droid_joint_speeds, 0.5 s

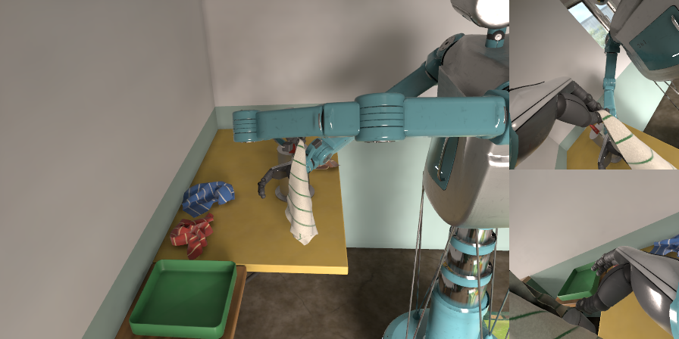R joints 47 22 -67 75 22 -6 106, 576 31 197, 11 95 -31, 99 -12 0, 67, tips 15 6 125, 21 88 126, 4 88 125. L joints 103 18 -119 44 3 92 77, 502 76 392, -25 -47 -85, 39 75 -53, 0, tips 13 -40 125, 24 -47 125, 4 -48 126. Torso joints 391. Base. Camera 447 1077 865, 15 -86 -48, -99 -13 -8

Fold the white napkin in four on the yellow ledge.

[0.52, -0.22, -0.78, -0.59, 0.26, 0.62, 0.33, 0.12, 0.000, -0.006, 0.000, 0.000, 0.006, 0.000, 0.000, 0.006, 0.000, 0.00, 0.00, 0.00, 0.00, 0.00, 0.00, 0.00, 1.00, 0.000, 0.000, 0.000, 0.000, 0.000, 0.000, 0.000, 0.000, 0.000, 0.000, 0.000, 0.000, 0.000]
